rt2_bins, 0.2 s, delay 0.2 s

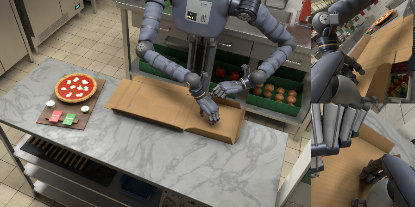R 455 198 17, 0 -2 -100, 19 98 -2, 42, tips 15 17 125, 20 73 125, 4 75 125, -12 77 122, -28 79 110. L 345 204 53, 26 -40 -88, -48 74 -48, 34, tips 20 -11 125, 15 -77 125, 6 -44 74, -10 -40 66, -21 -39 59. Base. Camera 1467 341 1149, -64 -26 -72, -39 92 1

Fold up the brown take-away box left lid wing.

0 128 128 128 128 128 128 121 128 128 129 128 129 128 128 128 128 128 128 128 128 128 128 133 127 121 134 132 127 203 126 126 127 128 128 128 128 128 128 128 128 128 128 128 128 128 128 128
